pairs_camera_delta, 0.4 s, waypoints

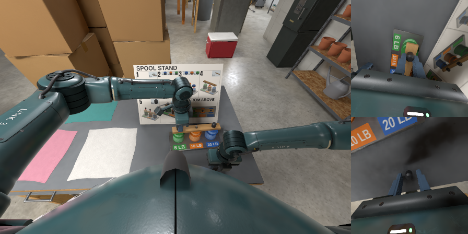R 174 208 565, -1 63 78, 100 1 1, 36. L 20 43 589, 0 64 77, -10 -77 63, 19. Base. Head 0 50. Camera 1389, 0 -64 -77

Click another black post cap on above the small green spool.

R: position x=-1 y=+4 z=+2 rotation rx=-0.2 ry=+0.1 rz=-0.2 | L: position x=-1 y=-2 z=-2 rotation rx=+0.0 ry=-0.2 rz=+0.0 grip=-18 | base forward=+0 left=+0 turn_left=+0.0 | head pan=+0.0 tilt=-0.2
